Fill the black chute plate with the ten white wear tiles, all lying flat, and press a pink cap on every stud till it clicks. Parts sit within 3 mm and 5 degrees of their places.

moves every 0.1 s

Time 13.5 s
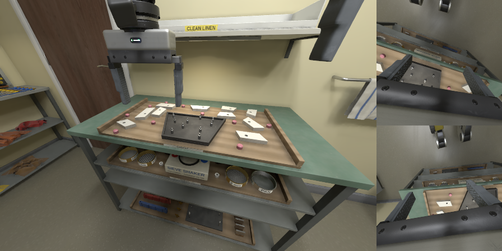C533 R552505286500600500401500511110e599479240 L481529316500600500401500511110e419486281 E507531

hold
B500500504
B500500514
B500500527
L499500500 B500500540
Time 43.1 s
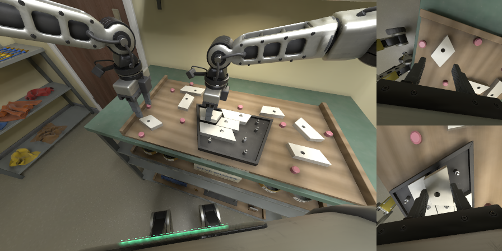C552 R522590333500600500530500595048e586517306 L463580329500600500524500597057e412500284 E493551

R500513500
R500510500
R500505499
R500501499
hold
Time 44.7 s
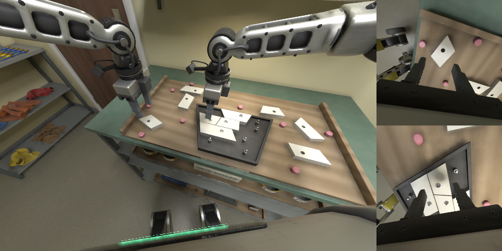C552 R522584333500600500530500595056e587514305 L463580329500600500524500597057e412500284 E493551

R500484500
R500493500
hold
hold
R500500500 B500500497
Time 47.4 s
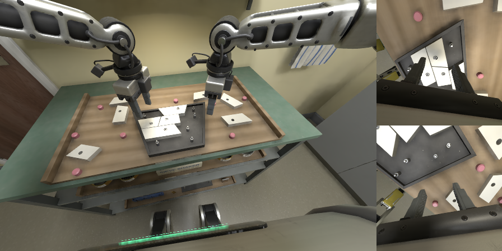C552 R525581333500600500526500596064e589513304 L462580329500600500524500597064e411500284 E493551

R547516505500476500500 L472503483
R556522506500472500500 L460505475500499500500e462506474
R551525505500475500500 L452506470500498500500e453514465
R538524504500481500500 L447507468e450521457
R520515502500489500500 L445508466500498500500e453526451
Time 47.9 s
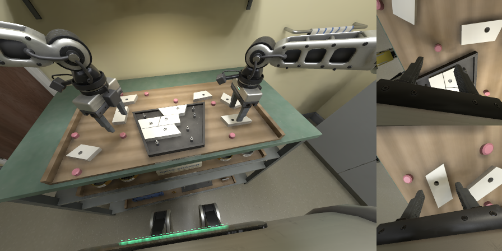C552 R549592336500600500484500599066e606521294 L440583315501600501521499598067e390505267 E493551

L446509466e459531448
L449513469499498501500e467534449
L455517473e476531453
L467519480499499501500
L480519487
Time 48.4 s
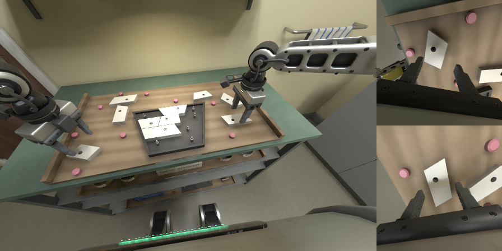C552 R551593336500600500480500598066e607521294 L415590300500600500519500598067e374521242 E493551

L491512494
hold
L500500500
hold
R500501500
R500507500
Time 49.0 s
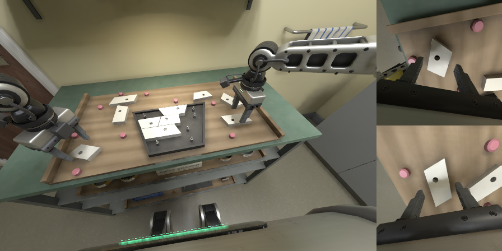C552 R551593336500600500481500598066e607521293 L413594298500600500518500598067e374523240 E493551

R501513500
R501515500
R500513500
hold
R500502500
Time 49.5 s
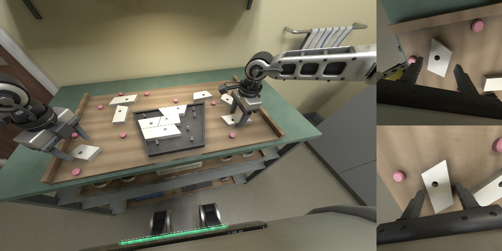C552 R551599336500600500480500598066e606524294 L413593298500600500518500598067e374523240 E493551

hold
hold
R500500500500499500472
hold
R500500500500500500500
hold
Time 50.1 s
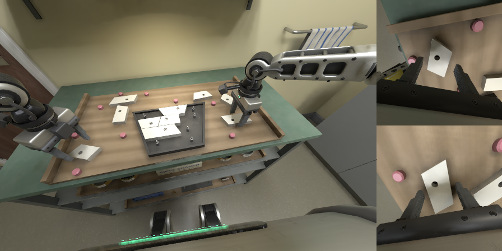C552 R551599336500600500480500598066e606524294 L413593298500600500518500598067e374523240 E493551

hold
hold
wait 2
R500493500
R500480500
R496470501e500486498
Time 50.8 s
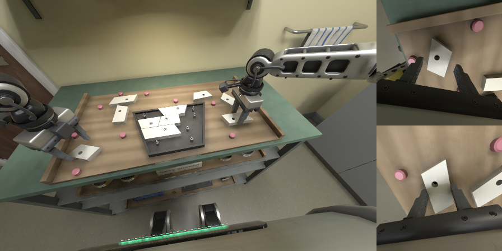C552 R551596336500600500480500598049e607523294 L413593298500600500518500598067e374523240 E493551

R490467501e496484501
R478475501e487488509
R465488501e477492517
R450497502e464495525
R437499503e452496529
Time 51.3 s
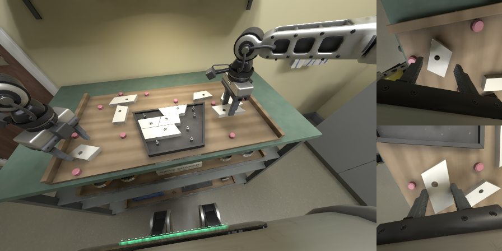C552 R536586337500600500480500598049e597517301 L413593298500600500518500598067e374523240 E493551

R429500503e444497528
R427500503
R426499503
R426499503
R426499503
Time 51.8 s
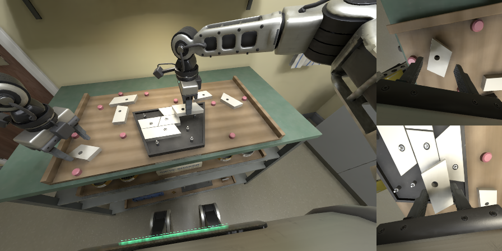C552 R496586338500600500480500598049e562518312 L413593298500600500518500598067e374523240 E493551

R427499503
R434499503501499501500
R445500503
R459501503 L500500500
R474502502
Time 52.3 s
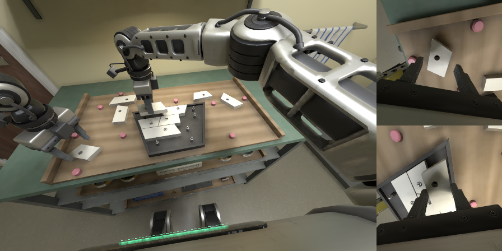C552 R464587339500600500479500598049e528524308 L413594298500600500518500598067e374523240 E493551

R487502502
R496501502500500500500
hold
hold
hold
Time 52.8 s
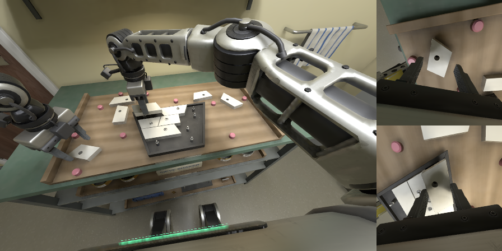C552 R460587340500600500479500598049e524525306 L413594298500600500518500598067e374523240 E493551

R501502500 L501505500500499500500
R501506500 L501509500
R501510500 L501511500e499507501
R500512500 L500510500
R500512500 L499509499
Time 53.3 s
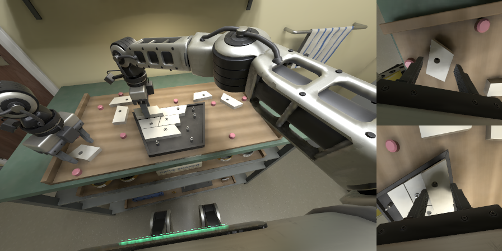C552 R461593340500600500479500598049e524528306 L413599298500600500518500598067e374525241 E493551

R500510500 L500507500
R500505500 L500505500
hold
hold
hold
R500500500500500500510 L500499500501500500472
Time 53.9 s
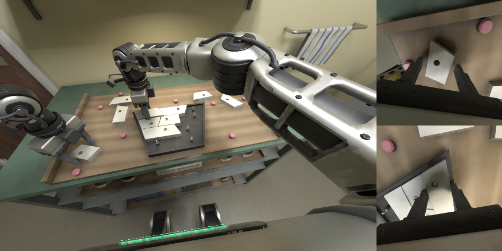C552 R460595340500600500479500598049e523529306 L413600298500600500518500598067e374525241 E493551

R500500500500500500508
hold
hold
R500495500 L501493500
R500484499 L500479500
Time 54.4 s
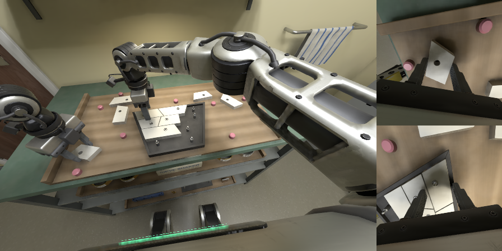C552 R460594340500600500479500598057e523529306 L413599298500600500518500598048e374525241 E493551

R503479500500502500500 L502469501500499500500
R508482502500505500500 L507468503
R517490505500509500510 L515477508499497500500
R528495508500513500500 L524489513499495500500
R541499512500516500500 L534497519500495500500
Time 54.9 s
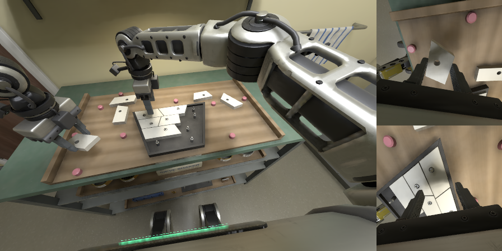C552 R468587342500600500492500600067e532524309 L419587302500600500513500599049e375521246 E493551

R552500515500517500500e547489511 L545499524501495500500e521485548
R560500517500517500500 L553499529500494500500e530483555
R564500518499517500500 L559499532500494500500e537488557
R566501519499518500500 L562499533500494500500e544492555
R566500518500518499500 L562500533501494499500e548494549
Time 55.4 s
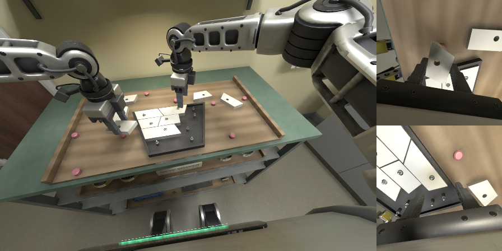C552 R500587351499600500525500597067e560519313 L448586317499600499502501600049e393514275 E493551

R566499518500517499500 L562500534501495499500
R565500518500517500500 L562499534501495500500
R564501518500517500500 L563499534500494500500
R562501518500517500500 L563499535500494500500
R555503516500517500500 L560499533501494499500
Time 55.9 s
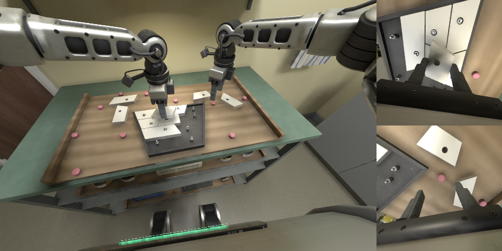C552 R535587361499600500555500584067e583519308 L482587336499600499491501600049e425516295 E493551

R545508512499517499500 L555499531501494499500
R532513509500515499500 L547499527501495500500
R521517506500511500500 L538501522501495500500
R511514503500506500500 L526502517501495500500
R504507501 L515502511501496500500
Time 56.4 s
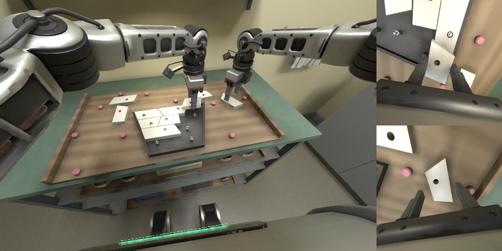C552 R551593365500600500573501568067e589523306 L506587348500600500481500598049e455523299 E493551

L507501506
L502500503
L500500501500500500500
hold
hold
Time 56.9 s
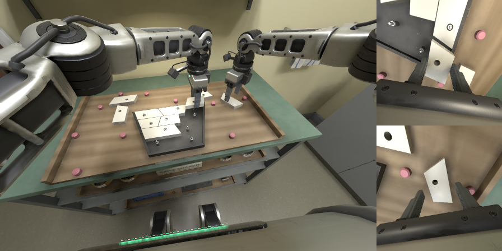C552 R551594365500600500573500568067e589524306 L509588350500600500479500598049e459524299 E493551

R499504500 L499502500
R499509500 L499506500
R500511500 L499512499
R500510500 L499516499
R500509500 L500516500
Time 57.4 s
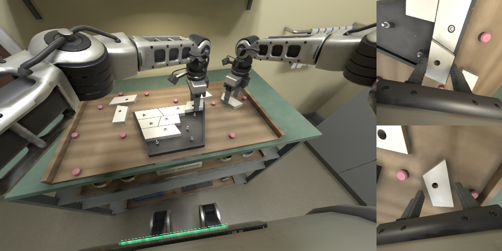C552 R551598365500600500573500568067e589525306 L508594350500600500479500598049e458527299 E493551

R500508500 L500513500
L500507500
hold
L500499500
R500500500
R500500500500500500472 L500500500500500500510
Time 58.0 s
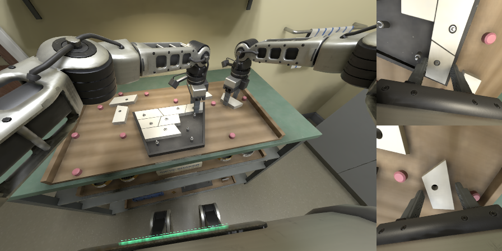C552 R551600365500600500573500568064e588526306 L508597350500600500479500598049e459529299 E493551

L500500500500500500508
hold
hold
R500498500 L500498500
R500486500 L500489500
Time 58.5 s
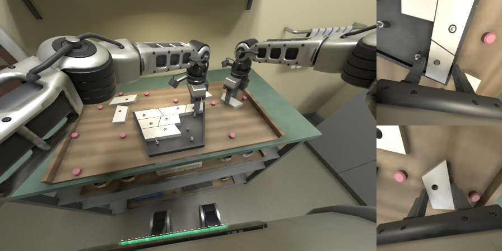C552 R551599365500600500573500568048e588526306 L508596350500600500479500598057e459529299 E493551

R500475500e502484497 L499480499500501500500
R500479500e501487498 L492476498500507500500
R499489499 L483479498500514500510
R494486494500495500500 L468488498499524500500
R486477488500489500500 L453496496499532500500
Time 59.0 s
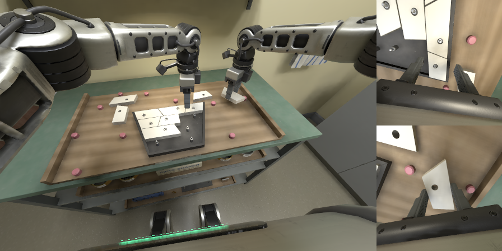C552 R549589363500600500569500572049e589521305 L498587349500600500507500600067e449522299 E493551

R473482477500482500500 L438499495500536500500
R462494467500476500500 L429500495500537500500
R454499459500472500500 L426500494500537500500
R450499455500472500500 L426500494500538500500
R448499454500472500500 L426500494500538500500
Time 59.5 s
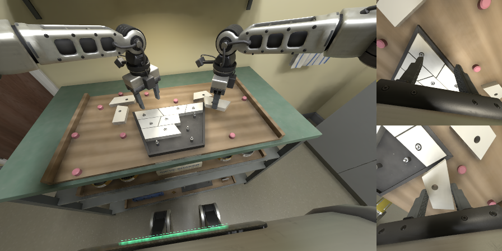C552 R527587344500600501529499596049e588517306 L459587346500600501570500572067e416521293 E493551

R449499455500472500500e476493508 L428501494499537500500e454499474
R452500458499472500500e473494509 L435505494499537501500
R458501463499473500500e474496508 L446509495500536501500
R470502473499479501500 L462514497500528500500
R482502483500486501500 L477516498500519500500
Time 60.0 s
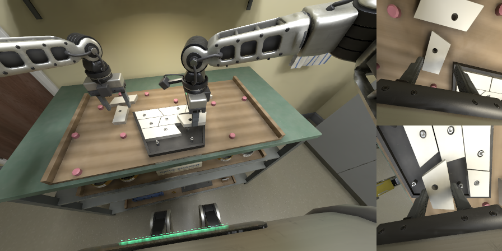C552 R505587324500600500482500598049e575515310 L431591343500600500598500520067e398523281 E493551

R492501493 L490510499500510501500
R498500498500498500500
L500500500500500500500
hold
R500500500 L500501500
R500502500 L500505500
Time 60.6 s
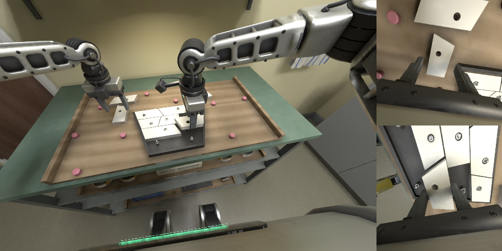C552 R504588323500600500479500598049e573516310 L429593343500600500599500514067e396524280 E493551

R500506500 L501509500
R500512500 L501510500
R500516500 L500510500
R500516500 L500509500
R500513500 L500508500
